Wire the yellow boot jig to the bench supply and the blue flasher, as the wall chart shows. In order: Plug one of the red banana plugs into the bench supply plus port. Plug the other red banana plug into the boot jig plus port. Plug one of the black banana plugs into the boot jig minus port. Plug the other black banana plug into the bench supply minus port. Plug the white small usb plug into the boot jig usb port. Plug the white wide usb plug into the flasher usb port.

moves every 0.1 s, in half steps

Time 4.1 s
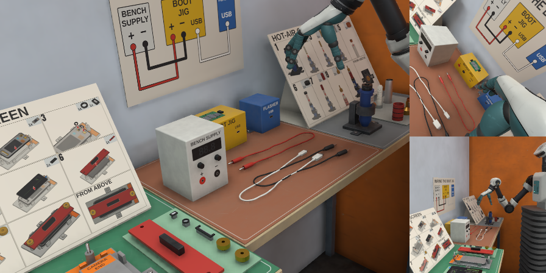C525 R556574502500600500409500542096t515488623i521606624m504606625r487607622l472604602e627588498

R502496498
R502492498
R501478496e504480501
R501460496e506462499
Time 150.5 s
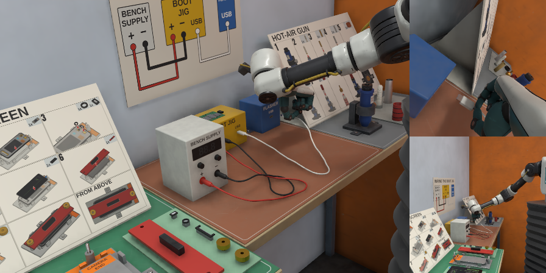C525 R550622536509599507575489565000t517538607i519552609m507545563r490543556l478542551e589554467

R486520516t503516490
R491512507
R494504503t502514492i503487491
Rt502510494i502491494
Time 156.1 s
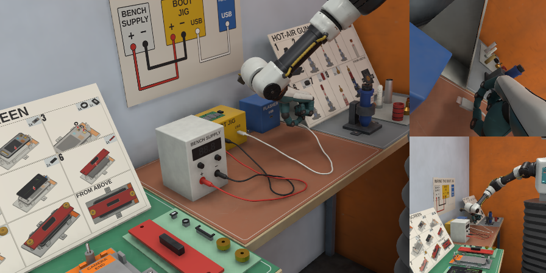C525 R553625532520598499584483551000t518538607i522552609m507545563r490543556l478542551e583532496

hold
hold
Rt501508496i498493496
Rt501507496i498494496
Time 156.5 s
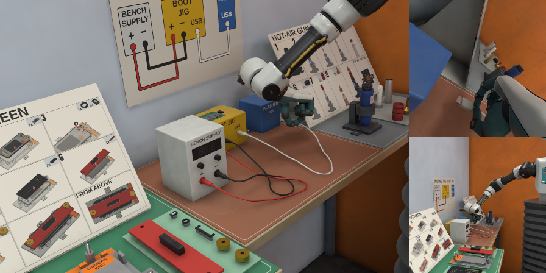C525 R553625532520598499584483551000t517538607i522552609m507545563r490543556l478542551e583533495

hold
hold
hold
Rt501506497
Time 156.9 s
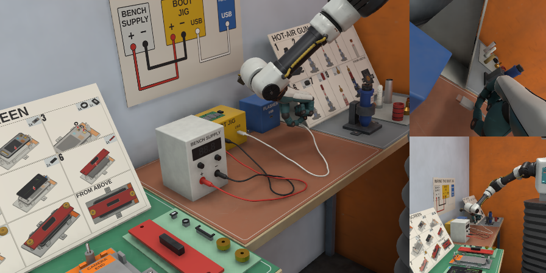C525 R553625532520598499584483551000t517538607i519552609m507545563r490543556l478542551e583533495

R498494498500498502500i501494496
R491494505503494504500
R486494512505490503500
R482494517507486505500
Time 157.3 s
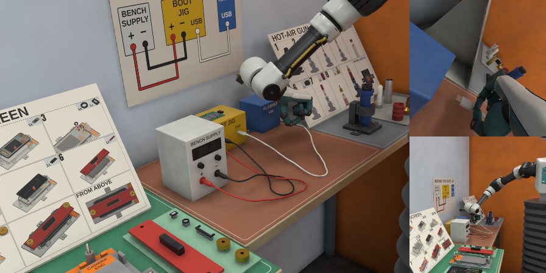C525 R552625533519598500583484553000t517538607i520552609m507545563r490543556l478542551e583533495

R482494517509486505500
R482494517507486505500
R482496517507488505500
R482496517507488505500
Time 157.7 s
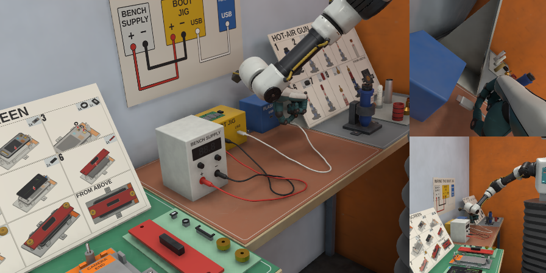C525 R548625538515599507577484561000t517538607i520552609m507545563r490543556l478542551e584534495

R484496514507488505500
R487496510
R493496507
R495494505
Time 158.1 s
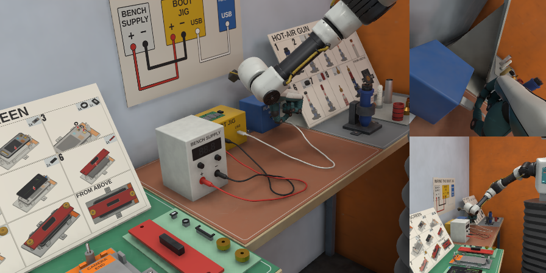C525 R545625541512599511574484565000t517538607i520552609m507545563r490543556l478542551e584537494

R494494503
R494494501
R496496501
Rt501507496r499500501
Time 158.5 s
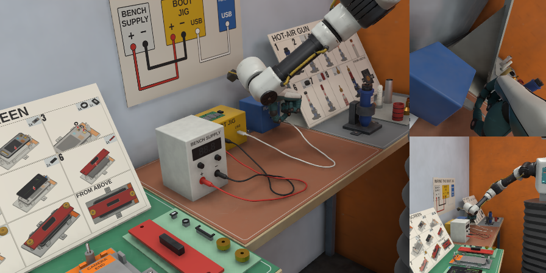C525 R544625542512599511575484565000t517538607i520552609m507545563r490543556l478542551e584539493

Rt502508495i501493495
Rt502509495i501492495
Rt502510495i501491494r500501500
Rt502512494i501489493
